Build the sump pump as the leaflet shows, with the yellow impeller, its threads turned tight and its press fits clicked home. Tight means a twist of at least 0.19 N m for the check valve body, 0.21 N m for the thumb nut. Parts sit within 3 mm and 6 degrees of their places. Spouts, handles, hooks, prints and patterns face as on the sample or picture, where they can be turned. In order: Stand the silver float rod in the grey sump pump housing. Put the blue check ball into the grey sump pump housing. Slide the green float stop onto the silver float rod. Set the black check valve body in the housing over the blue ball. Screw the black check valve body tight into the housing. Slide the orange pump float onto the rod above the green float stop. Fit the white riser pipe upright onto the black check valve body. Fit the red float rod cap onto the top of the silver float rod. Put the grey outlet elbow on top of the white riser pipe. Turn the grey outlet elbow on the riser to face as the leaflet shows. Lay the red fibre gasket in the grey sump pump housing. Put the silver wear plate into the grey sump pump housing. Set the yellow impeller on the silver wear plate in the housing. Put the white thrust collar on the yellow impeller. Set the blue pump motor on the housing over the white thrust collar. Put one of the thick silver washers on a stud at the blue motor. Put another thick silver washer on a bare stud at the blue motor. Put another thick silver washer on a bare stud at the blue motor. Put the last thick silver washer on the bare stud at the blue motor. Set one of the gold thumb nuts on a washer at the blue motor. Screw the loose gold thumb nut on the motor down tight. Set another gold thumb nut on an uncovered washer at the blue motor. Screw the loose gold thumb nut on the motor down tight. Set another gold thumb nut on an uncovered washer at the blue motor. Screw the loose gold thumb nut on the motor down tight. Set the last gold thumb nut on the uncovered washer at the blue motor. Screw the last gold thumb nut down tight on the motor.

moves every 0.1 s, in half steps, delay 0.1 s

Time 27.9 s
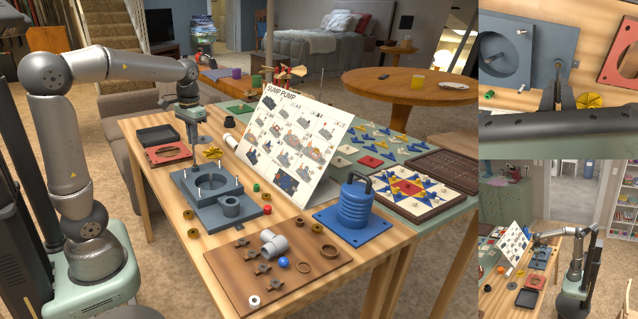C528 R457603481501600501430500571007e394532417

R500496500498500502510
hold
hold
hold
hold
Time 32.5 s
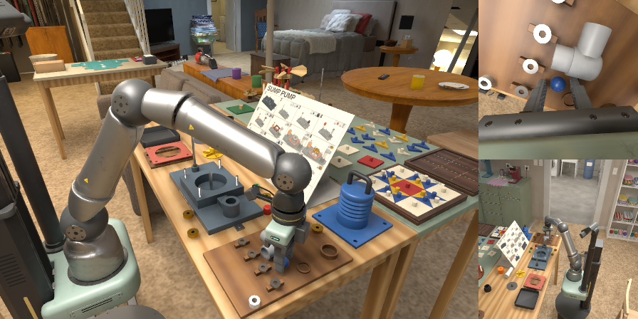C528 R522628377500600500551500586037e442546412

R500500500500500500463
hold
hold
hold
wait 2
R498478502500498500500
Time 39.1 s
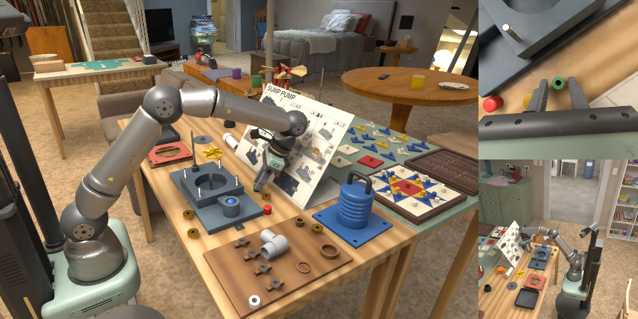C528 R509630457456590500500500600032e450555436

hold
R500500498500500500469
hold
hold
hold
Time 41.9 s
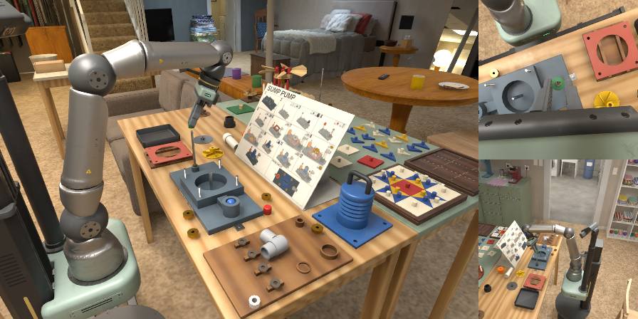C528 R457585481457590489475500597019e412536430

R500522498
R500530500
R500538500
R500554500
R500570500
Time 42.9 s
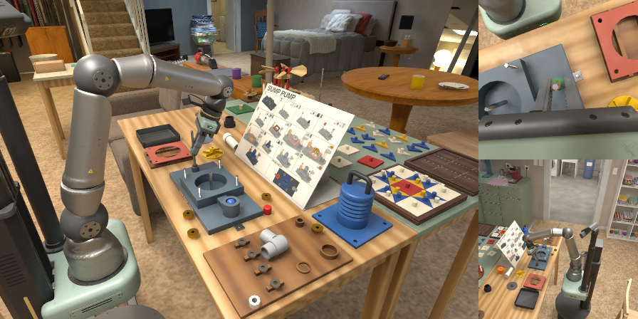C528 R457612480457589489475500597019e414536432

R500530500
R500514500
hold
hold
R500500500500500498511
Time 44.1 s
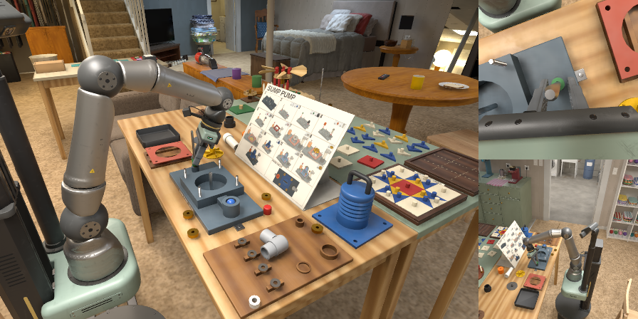C528 R457620480458590489475500597030e416537433

R519422519514488498500
R533416535520484495500
R542424557524480493500
R548442577526476493500
R549464595528474491500
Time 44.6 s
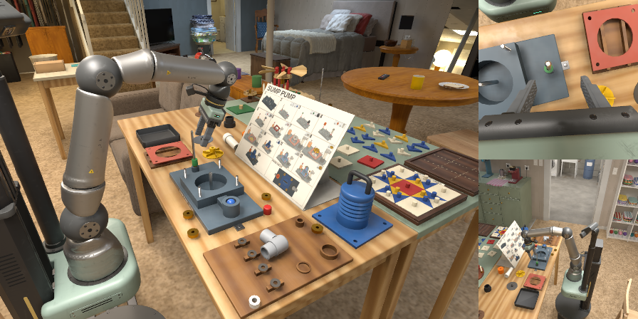C528 R464600488462592498463487592070e416537433

R549478601530474489500
R543492607532472487500
R539504611532470485500
R535510613533470481500
R533516613533470479500
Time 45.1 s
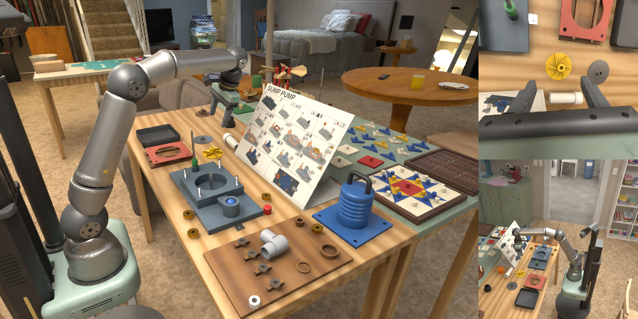C528 R476594516470594515438469572070e428545444

R527520613531468479500
R525526615529470477500
R521528615529470475500
R517530613529470475500
R515534612527472473500
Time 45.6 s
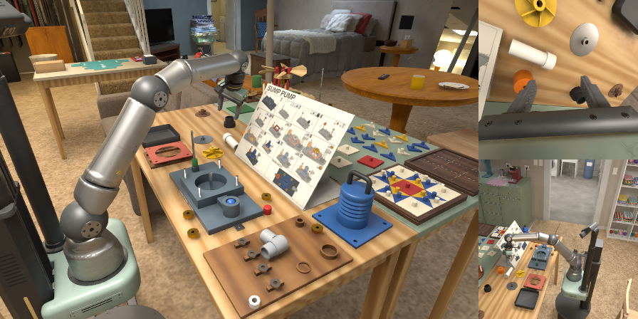C528 R484600546482592535415468541070e437555457

R511536610525474473500
R505538610523476473500
R501542610521478473500
R493544608519478475500
R487546602515482476500
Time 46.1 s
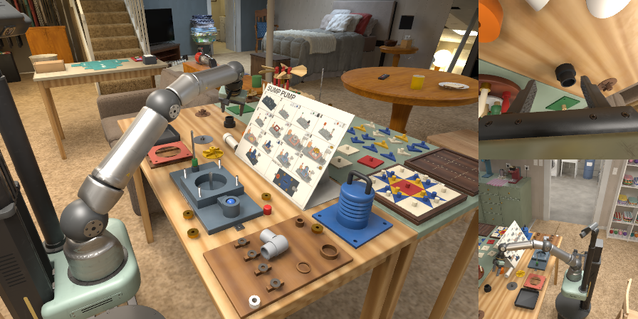C528 R486609576494586551402485513070e440568471

R482544583513486480500
R478538559510490486500
R487522530506496492500
hold
R500500500500500500500
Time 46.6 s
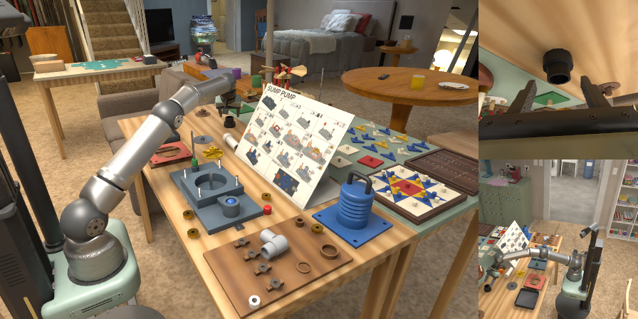C528 R482619595500581559400500501070e438579481

hold
hold
R498518504
R498536506
R500540508
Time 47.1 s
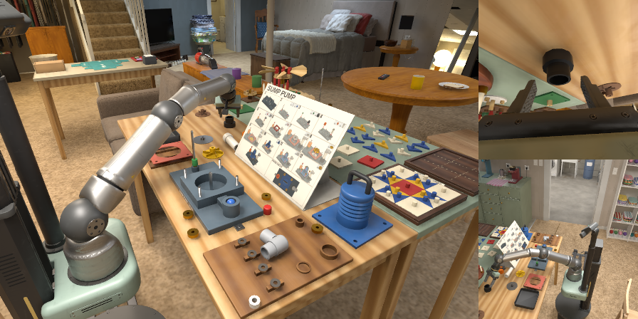C528 R482620595500581559400500501070e438579481

R500534506
R500534508
R500532506
R500520504
hold
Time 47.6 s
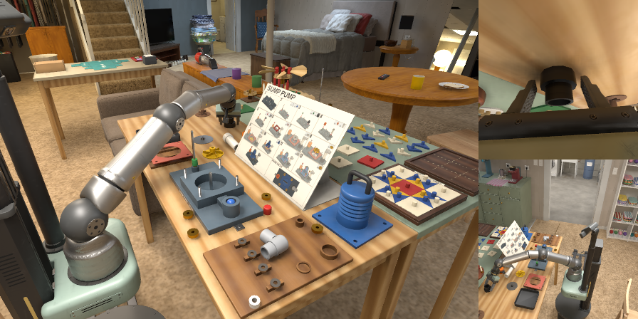C528 R482630597500581559400500501070e439582483

hold
R500500500500500500460
R502500500500500500460
R502500500500500500460
R500500500500500500490
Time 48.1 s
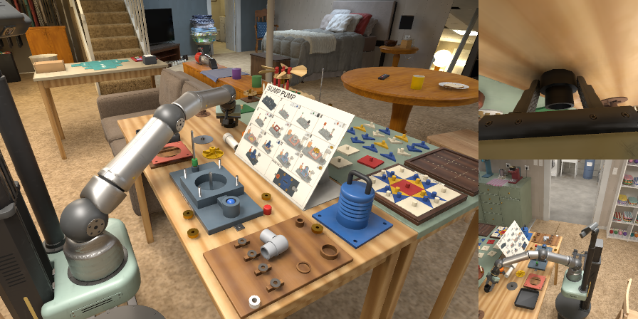C528 R482631597500581559400500501057e439582483

R500500500500500500490
R500500500500500500490
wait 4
R500480484
R501458464
R504450434500502500500
R505462410498504500500e484406424
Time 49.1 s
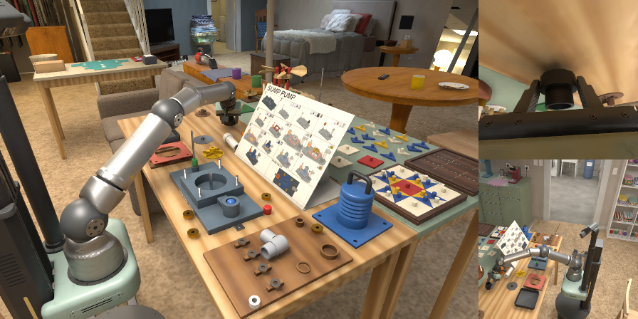C528 R482625592501581559400500501057e439577479

R505466394500504500500e480406415
R505470392500504500500
R505476392
R503476394498504502500
R505478392498504502500
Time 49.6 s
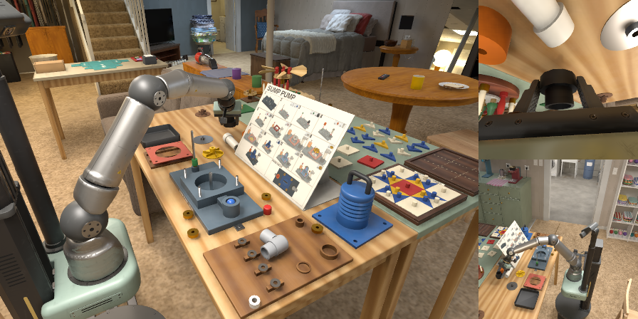C528 R484617563503580559400500505057e434553456

R505480392498504500500
R505482392498504500500
R505482392500504500500
R505482392500506500500
R505482392498506502500
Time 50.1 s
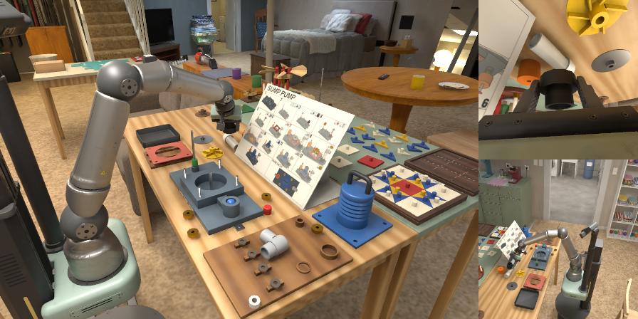C528 R485612533506581559400500510057e425540436

R505484392498504502500
R507486390500504500500
R507488392500506500500
R505488392498506500500
R505488392498506500500
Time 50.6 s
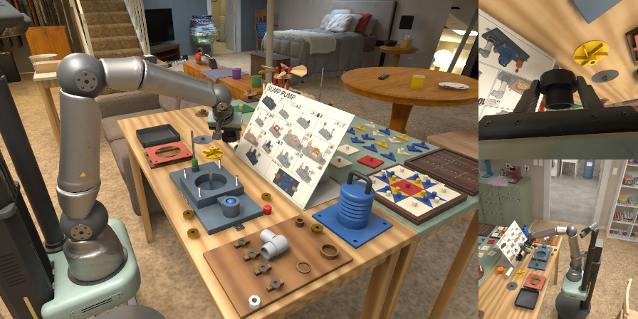C528 R487608503509581558401500515057e411534422

R505488390500504500500
R507490390500504502500
R507492392500506502500
R507494392500506500500
R505496390500504500500
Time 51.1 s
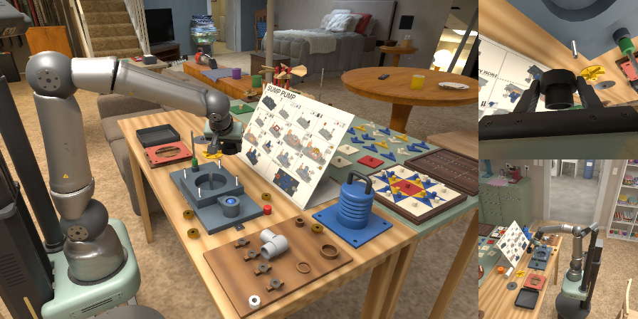C528 R488605473512581558402500520057e398532416

R505498390498504500500
R505500390498504500500
R505502390500504500500
R507508392500504500500
R505516392500504500500
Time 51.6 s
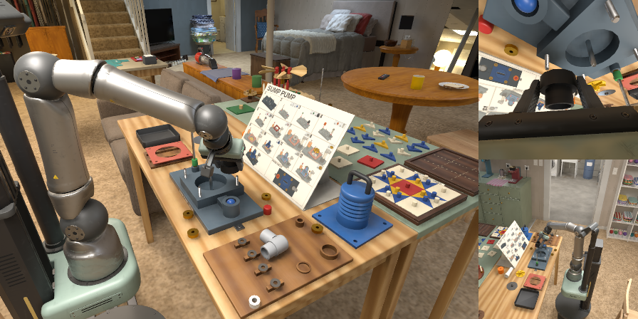C528 R490605442514581558403500524057e394532413

R505524398500504502500
R504536426
R503542456498502500500
R501528480
hold
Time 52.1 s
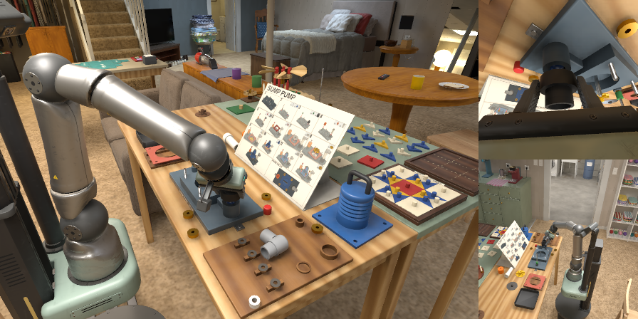C528 R491613422516581557404500526057e400532411

hold
hold
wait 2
R500506500
R500512500
R500512500
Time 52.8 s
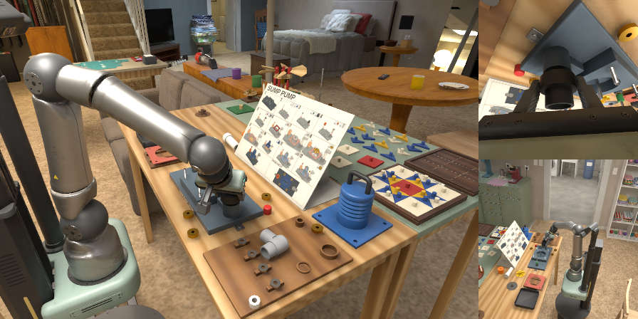C528 R491614422516581557404500526057e401532411

R500510500
R500510500
R500508500
R500504500
hold
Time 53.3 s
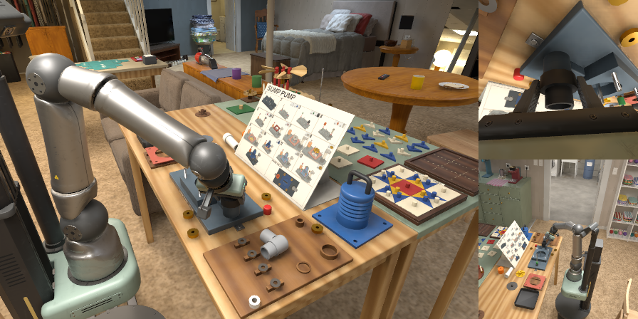C528 R491617422516581557404500527057e402532411

hold
R500502500500518500500
R500502502500536500500
R502502502500550500500
R502502502500558500500
R502502500500562500500
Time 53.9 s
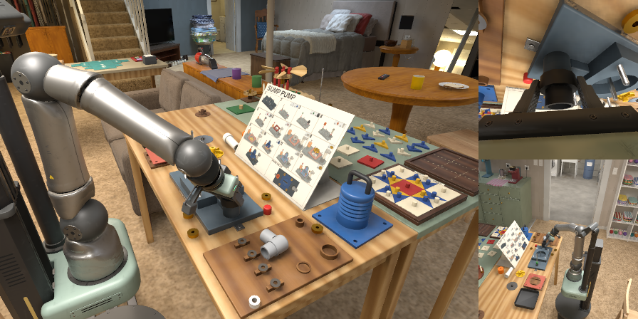C528 R491617422532581550416500554057e394532412

R502502500500560500500
R502502500500552500500
R502502500500540500500
R502502500500524500500
hold
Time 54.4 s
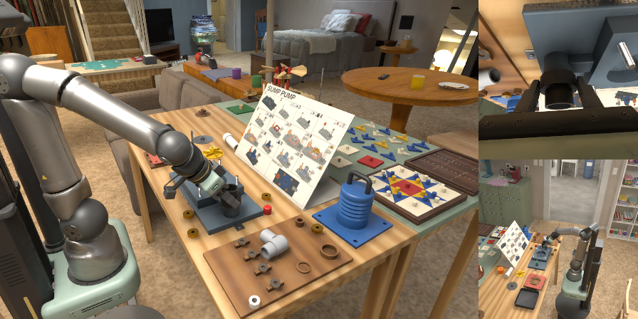C528 R490617422551581530449500586057e379533415

hold
hold
R502502500500498500510
hold
hold
hold
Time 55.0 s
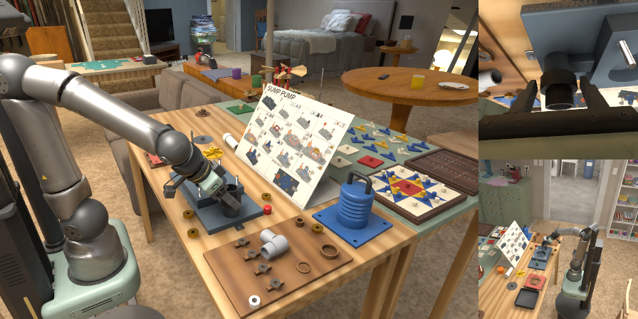C528 R491617422551581529450500587067e379533415

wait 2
Re500500510
Re501500518
Re501500522
Re503500522
Re503502524
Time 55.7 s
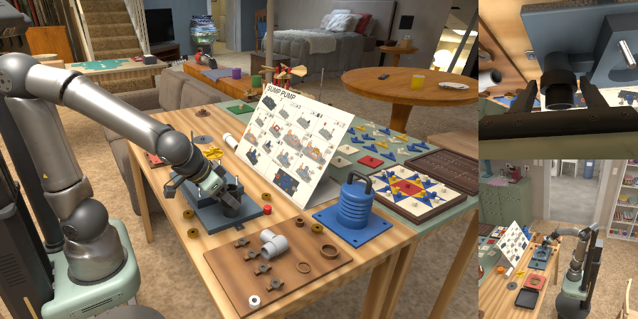C528 R491617422551581530450500587067e379533418

Re503502524
Re503502524
Re503502524
Re505502526
Re505502528
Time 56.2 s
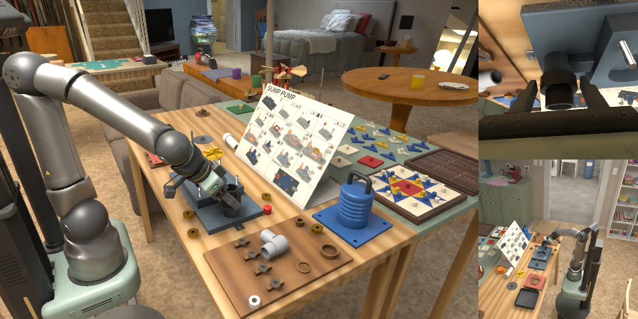C528 R491617422551581530450500587067e380533425

Re507502528
Re507504528
Re507504530
R496492506e501508536
R492470516e483512542
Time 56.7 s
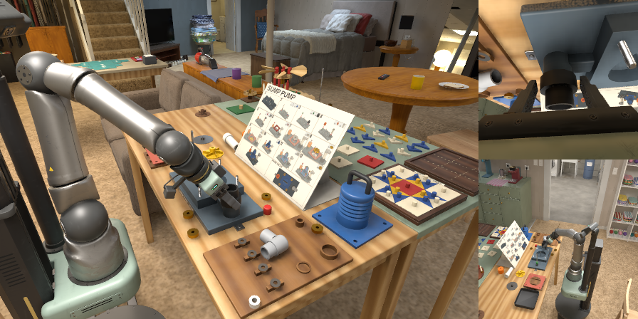C528 R491617422551581529450500587067e382534433

R483462518
R472476505
R462492503
R462498505502500500500
R463498517
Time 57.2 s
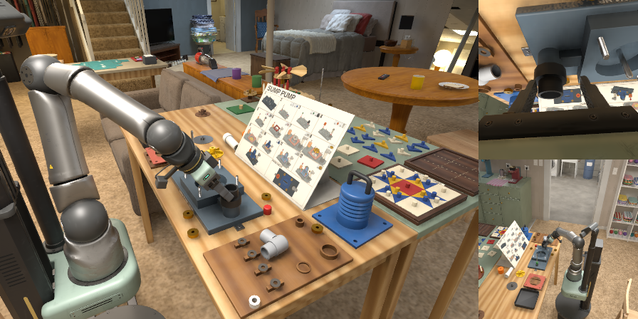C528 R485611423551581529451500587067e376538442

R473498529
R483500538e475514525
R495502538e485510520
R509502536
R523502533
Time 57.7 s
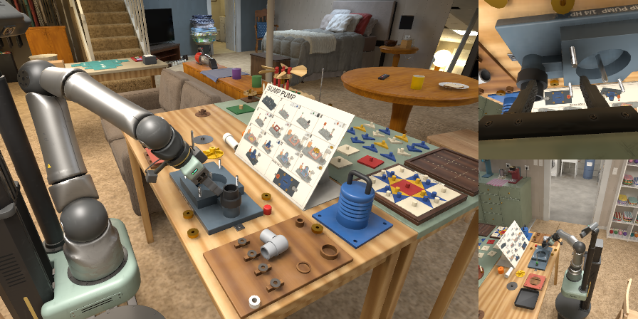C528 R479611430551581529451500587067e369542449

R533500525
R538500517
R540500509
R540500497e537484477
R539500479e539484475
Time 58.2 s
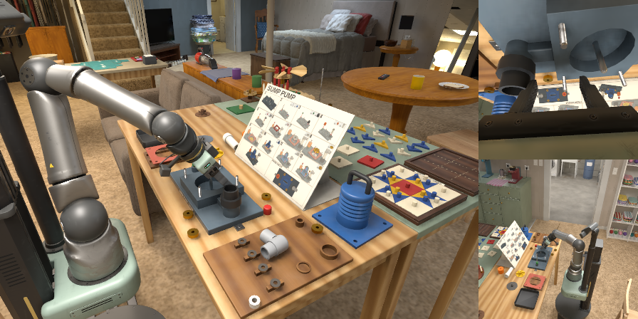C528 R486611438551581530450499587066e373539446

R535500463e537486471
R526500447
R508500434
R486504434
R460504449
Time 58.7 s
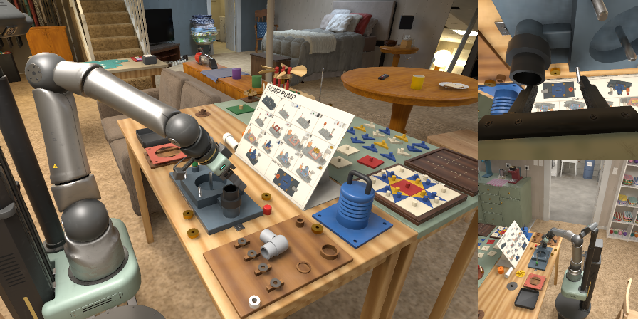C528 R495611432552580531448500585067e382536438

R463504477
hold
hold
hold
R482502495
